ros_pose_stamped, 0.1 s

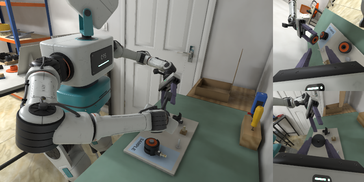R 451 -44 944, -1 87 -49, 93 -17 -32, 59. L 456 61 947, 14 -89 -43, -57 28 -77, 62. Base. Camera 519 -706 1372, -26 87 -43, 95 30 4
right_pose: {position: {x: 0.4508, y: -0.0443, z: 0.9440}, orientation: {x: -0.711, y: -0.489, z: -0.280, w: 0.420}}
right_gripper: {position: 0.0586}
left_pose: {position: {x: 0.4562, y: 0.0608, z: 0.9466}, orientation: {x: 0.294, y: -0.793, z: 0.524, w: 0.104}}
left_gripper: {position: 0.0619}
base: {forward: 0.0000, left: 0.0000, turn_left: 0.000}

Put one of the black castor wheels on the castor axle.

right_pose: {position: {x: 0.4582, y: -0.0499, z: 0.9332}, orientation: {x: -0.742, y: -0.515, z: -0.237, w: 0.358}}
right_gripper: {position: 0.0488}
left_pose: {position: {x: 0.4636, y: 0.0701, z: 0.9373}, orientation: {x: 0.346, y: -0.812, z: 0.460, w: 0.093}}
base: {forward: -0.0002, left: -0.0001, turn_left: 0.000}
